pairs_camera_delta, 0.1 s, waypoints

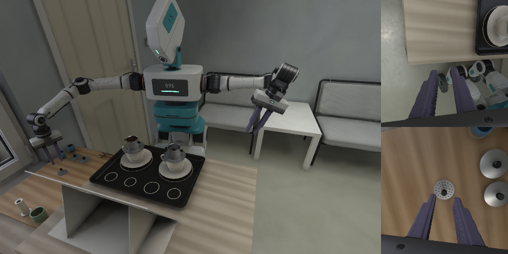R -745 186 1071, 3 86 50, 65 -40 64, 32. L 264 13 824, -31 79 53, -93 -35 -2, 24. Base. Camera 1438, -3 -86 -50

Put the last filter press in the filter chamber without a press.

R: position x=+1 y=+0 z=-1 rotation rx=-0.1 ry=-0.1 rz=+0.2 | L: position x=+0 y=+0 z=+0 | base forward=+0 left=+0 turn_left=+0.0
